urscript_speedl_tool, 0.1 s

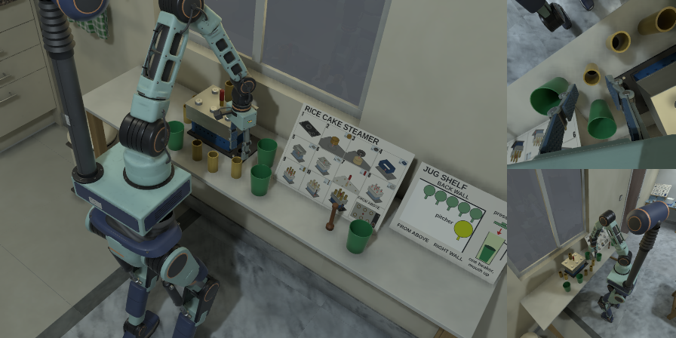R 25 1180 1343, 0 100 -1, -59 1 80, 56. Base. Camera 1308, 4 69 72, 100 -6 0

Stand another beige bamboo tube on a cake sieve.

speedl(in_tool([0.010, 0.012, 0.108, 0.00, 0.00, 0.00]), a=5)
rq_move(151)
set_base([0.000, 0.000, 0.00])
